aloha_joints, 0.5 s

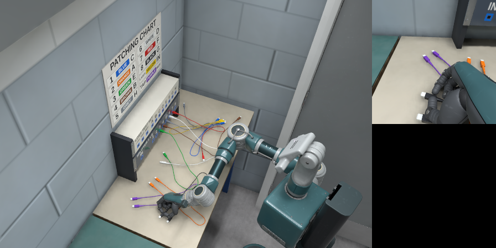R joints 87 -2 -103 104 -150 70 -47, 448 291 5, 7 55 -83, 100 0 9, 0, tips 19 35 106, 19 55 108, 7 44 66, -10 40 59, -21 40 53. Torso joints 539. Base. Camera -102 791 1345, 46 -52 -72, -72 -69 4
[1.514, -0.031, -1.791, 1.812, -2.620, 1.215, -0.828, 0.00, 0.019, 0.035, 0.106, 0.019, 0.055, 0.108, 0.007, 0.044, 0.066, -0.010, 0.040, 0.059, -0.021, 0.040, 0.053, 0.539, 0.000, 0.000, 0.000]

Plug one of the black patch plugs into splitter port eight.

[1.494, -0.021, -1.789, 1.775, -2.634, 1.182, -0.856, 0.00, 0.018, 0.039, 0.104, 0.020, 0.052, 0.106, 0.007, 0.044, 0.065, -0.010, 0.042, 0.058, -0.022, 0.041, 0.053, 0.540, 0.000, 0.000, 0.000]
